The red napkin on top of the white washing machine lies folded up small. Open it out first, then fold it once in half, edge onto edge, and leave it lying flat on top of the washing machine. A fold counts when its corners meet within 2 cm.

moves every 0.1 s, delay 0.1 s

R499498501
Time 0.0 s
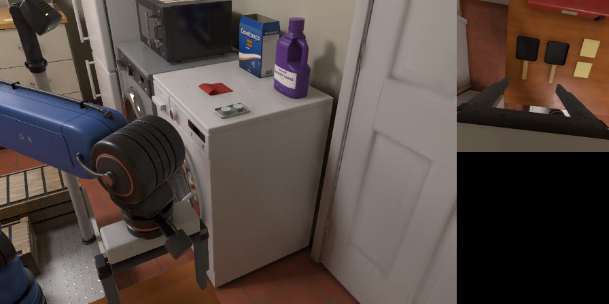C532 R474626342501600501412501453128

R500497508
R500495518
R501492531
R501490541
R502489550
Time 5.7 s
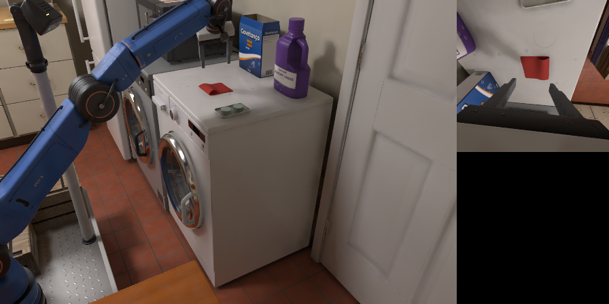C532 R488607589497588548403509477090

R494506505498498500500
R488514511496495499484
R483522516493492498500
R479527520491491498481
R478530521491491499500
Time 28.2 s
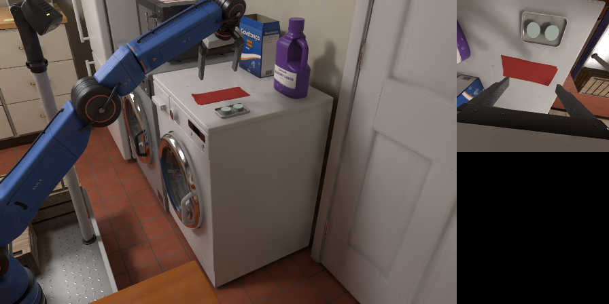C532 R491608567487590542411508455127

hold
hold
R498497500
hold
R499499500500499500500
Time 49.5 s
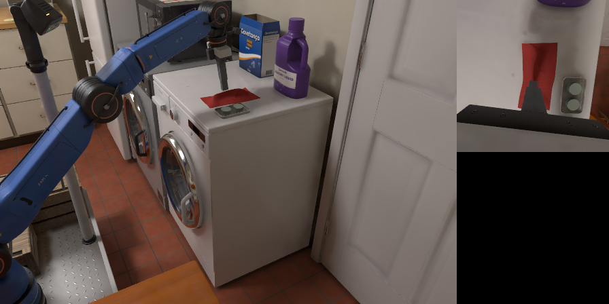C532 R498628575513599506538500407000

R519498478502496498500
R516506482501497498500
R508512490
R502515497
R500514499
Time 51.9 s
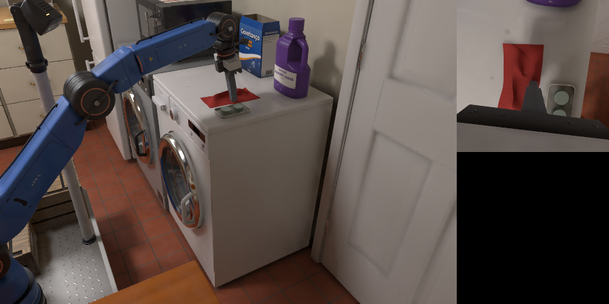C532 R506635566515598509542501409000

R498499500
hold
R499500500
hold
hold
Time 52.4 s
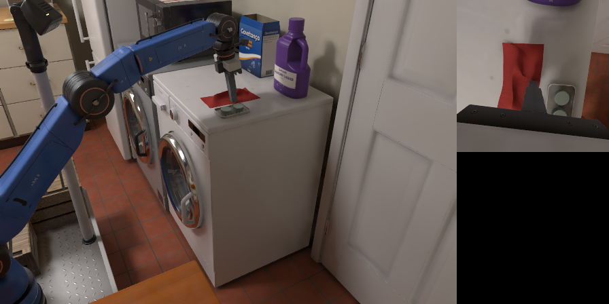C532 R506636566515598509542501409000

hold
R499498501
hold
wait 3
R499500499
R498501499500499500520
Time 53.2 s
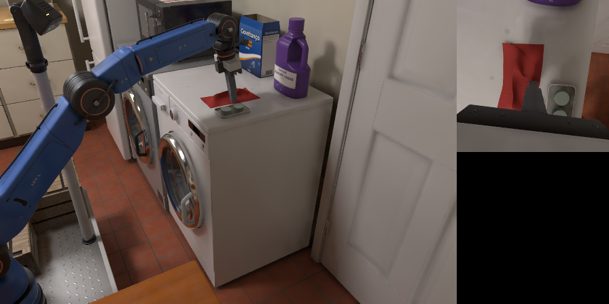C532 R506636566515598509542501409000

R497501502
R496501506500500500538
R496501508
R496501508500500500529
R496501508
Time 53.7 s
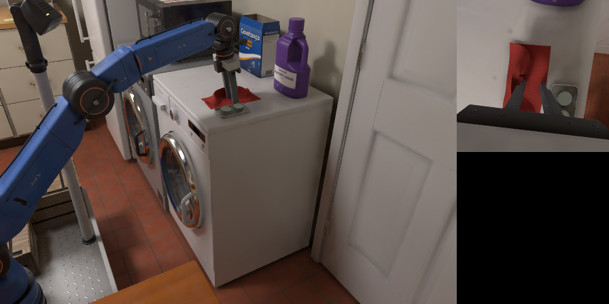C532 R505636568515598509543501410051

R496501508500500500518
R496501509
R496500509501500500518
R495500509
R495500508501500500517
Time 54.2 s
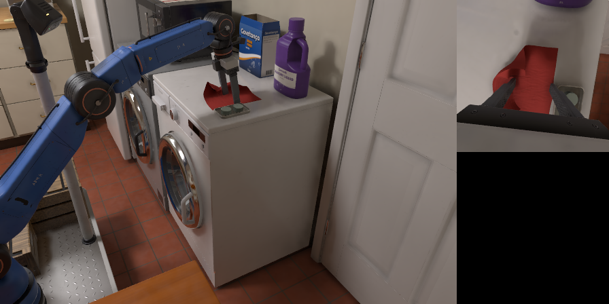C532 R503636571515598509543501410092

R495500509
R496500508500500500518
R496500508
R496500508
hold
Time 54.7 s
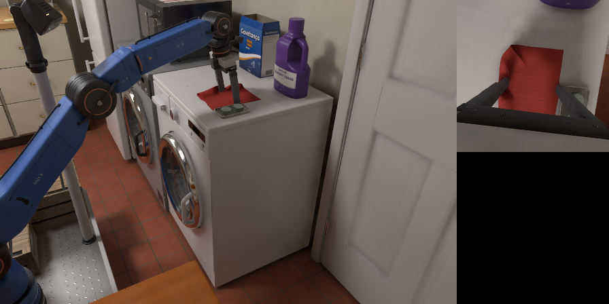C532 R502636575516598508543501410127

hold
hold
R498490501501500500500
R497478501
R491465500502500499500
R482459500
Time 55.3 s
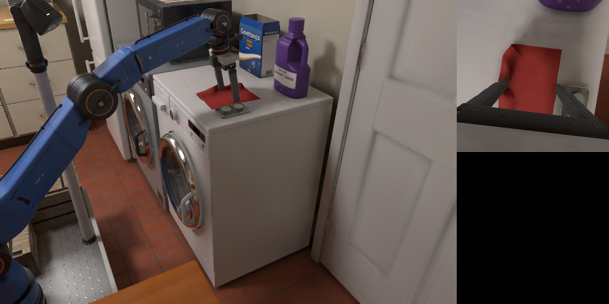C532 R501632576516598509543501410127

R473454500501501498500
R469457500501502499500
R468459499
R471464499501501500497
R477473500
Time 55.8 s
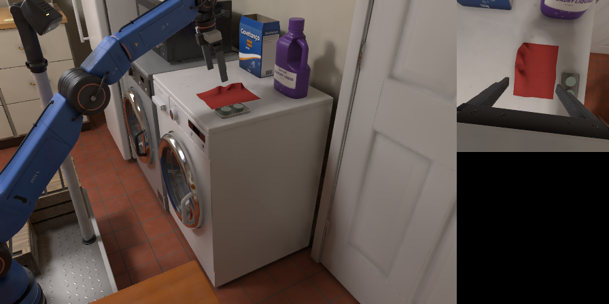C532 R489611576518598511541503409127

R484480499501501500500
R492490500
R496496500500500500500
hold
hold
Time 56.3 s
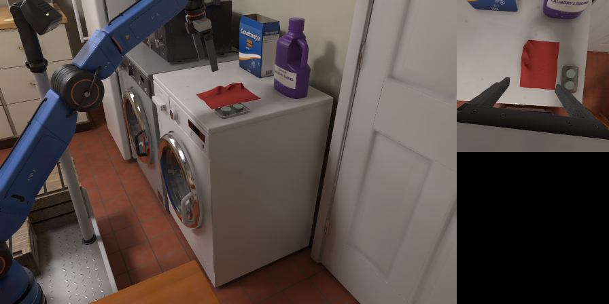C532 R482604576518598512540504409124

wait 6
R504505502500500499481
R510513505500499499460
R518522508500498499460
R522528510500497499460
R525533511500497498460
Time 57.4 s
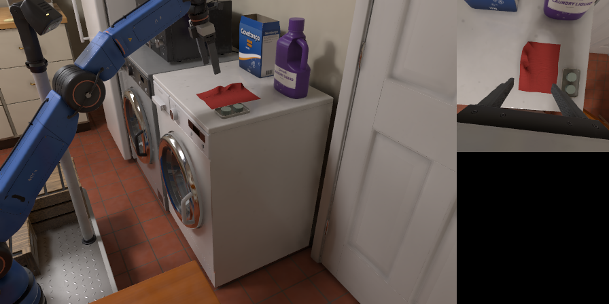C532 R486609577519598512542503409086

R525533512500497498460
R522531511500498498460
R518527509500498499460
R509522505499499500460
R504521502499499501460
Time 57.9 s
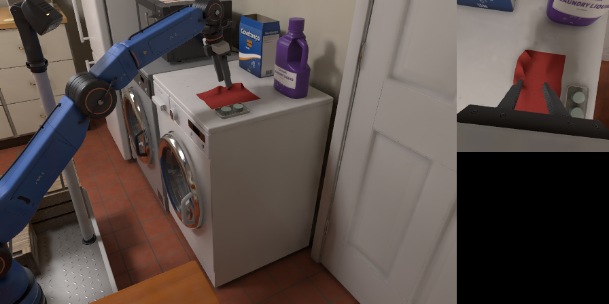C532 R498626582520597513546502411044

R500517501499500501460
R500513500499500501460
R499508501
R499501500500500500478
hold
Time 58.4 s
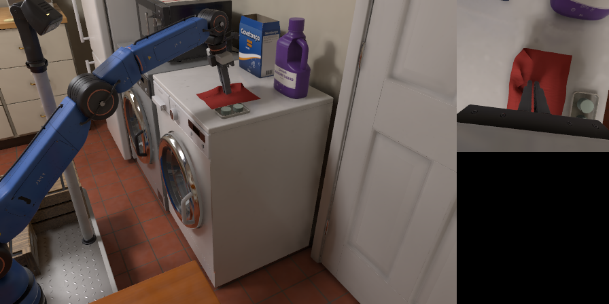C532 R500635583518598511546501411000

hold
hold
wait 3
R499499500
hold
R499500500
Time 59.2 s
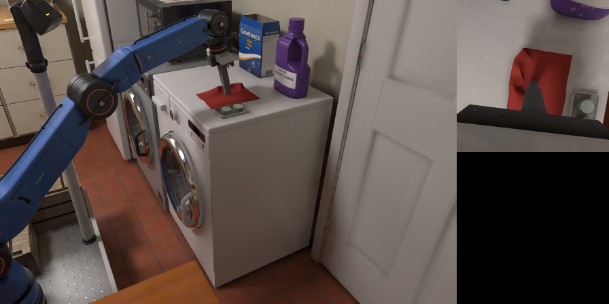C532 R500635583518598511546501411000

hold
hold
R498499500
hold
R499499501
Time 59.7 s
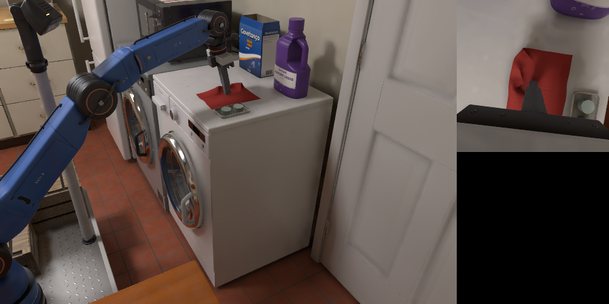C532 R500636583518598511546501411000

R499500501
hold
R499498500
hold
hold
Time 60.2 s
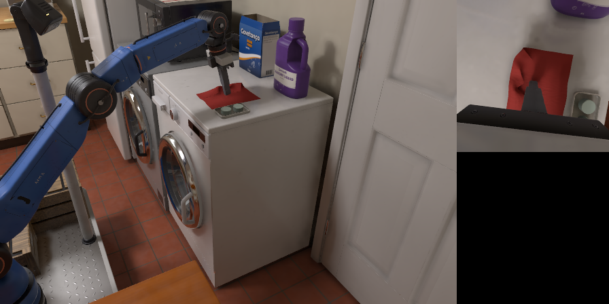C532 R500636583518598511546501411000

hold
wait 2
R498499500
R498501501500500500520
R497501504
R495501507500500500538
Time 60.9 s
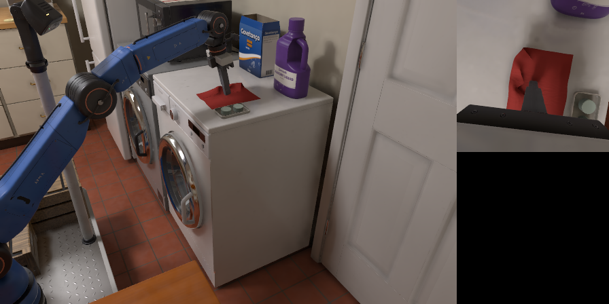C532 R500636583518598511546502411000

R494500509
R494500509500500500540
R495500508500500500518
R494500508500500500526
R494500508
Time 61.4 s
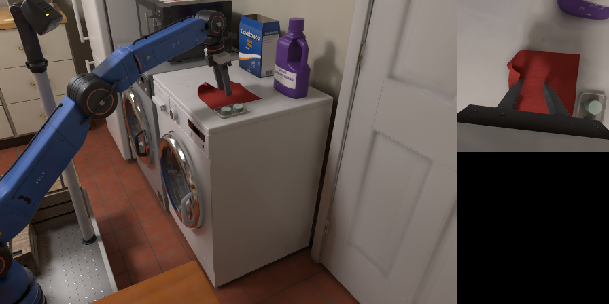C532 R497636587518598511546501411069

R494500508500500500518
R494500509
R495500509500500501518
R494500509
R494500508500500500518
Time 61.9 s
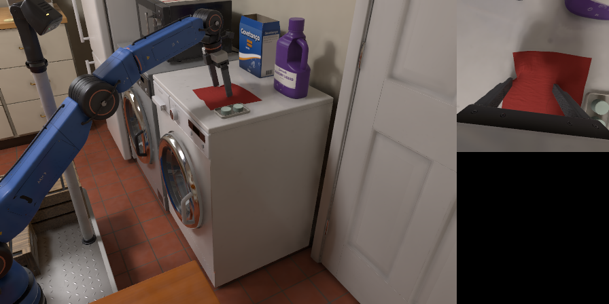C532 R495636591518598510546501411109

R494500509
R495500507
R497500505
hold
R499500501
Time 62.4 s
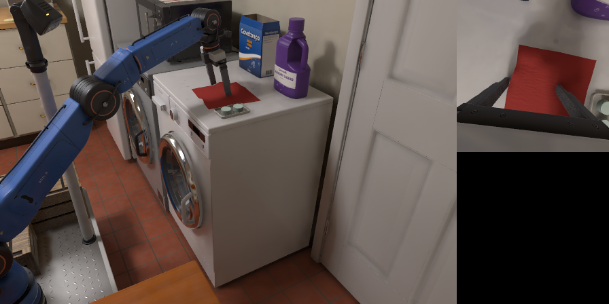C532 R493636594518598510546501411127

hold
hold
R499489501501500499500
R498477499502500497500
R494464492502501497500
R489457483502502498500
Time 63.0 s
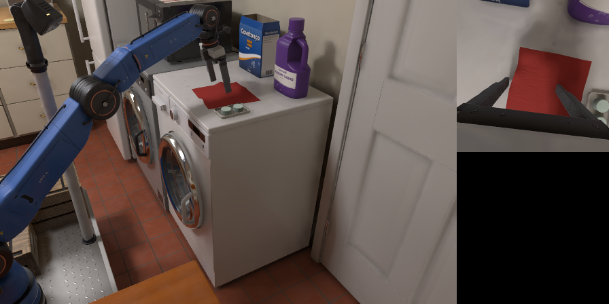C532 R493631594520597512546501411127

R485456475501503500500
R482457470500503502500
R481461470500503503500
R483465473500503502497
R486472479499502502500
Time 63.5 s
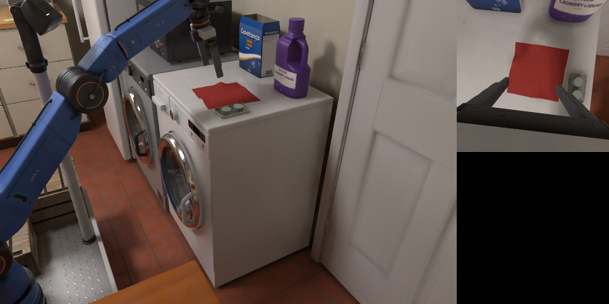C532 R485610581519597512541503409127

R491481486
R496491494
hold
R498499500
hold
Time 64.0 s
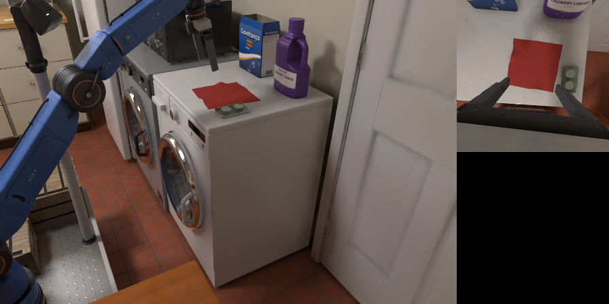C532 R482603576518598511540503409124

hold
hold
R499508501500501501500
R499520501499501501500
R499532501497501502500
R498538501497501502500
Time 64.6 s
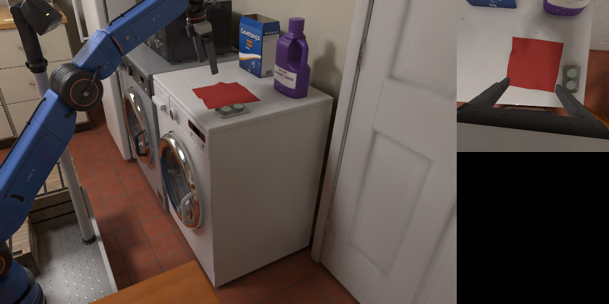C532 R482608576517598511539503408124

R499542502497501502500
R498537501498501502500
R498531501498501502500
R498525500
R498520501
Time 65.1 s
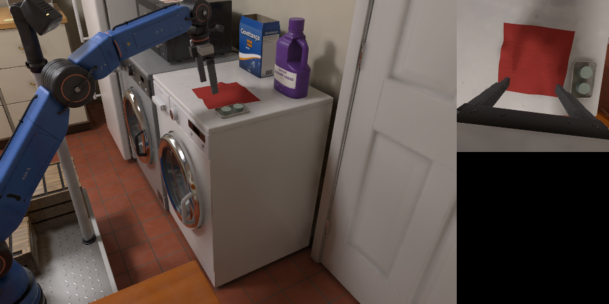C532 R482628576513599506538500407124

R498515500
R499508500
R499501500
hold
hold
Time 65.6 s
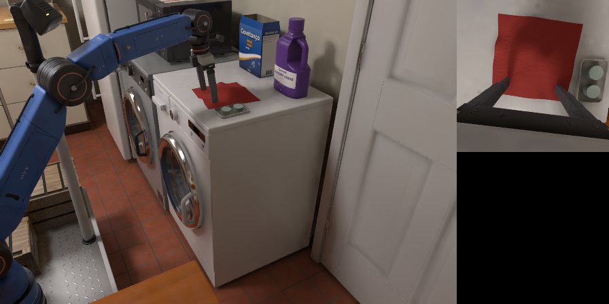C532 R482635576513599505537500407124

hold
R499499500
hold
R499499500
R499499500
R499500500
hold
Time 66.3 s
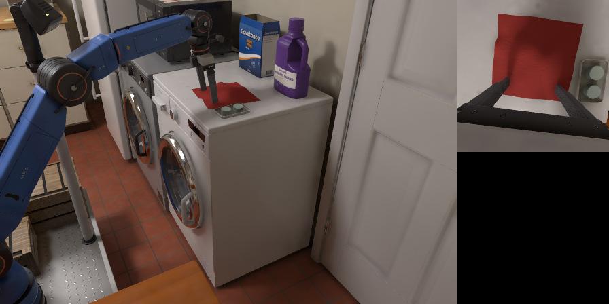C532 R482635576513599505537500407124

hold
R499499500
R499500500
hold
R498499501
R499498500
R499498500
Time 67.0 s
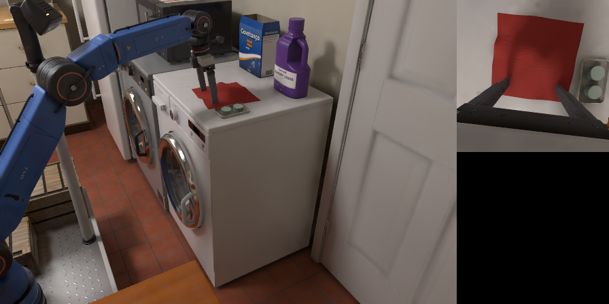C532 R482636577513599505537500407124

hold
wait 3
R496499499500499499500
R492500497500498499500
R484500493500498500500
R479500489500497500500
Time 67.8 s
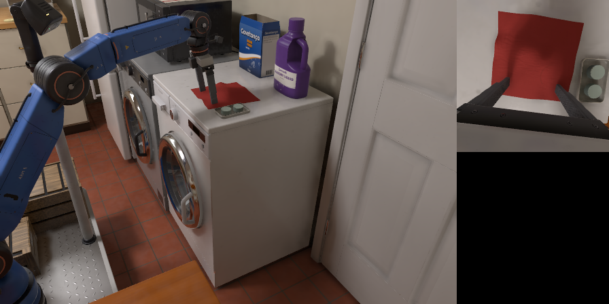C532 R481636576513599506539500408124

R475500486499496500500
R475500486499496500500
R475500486499497500500
R475500486499497499500
R478500488499497500500
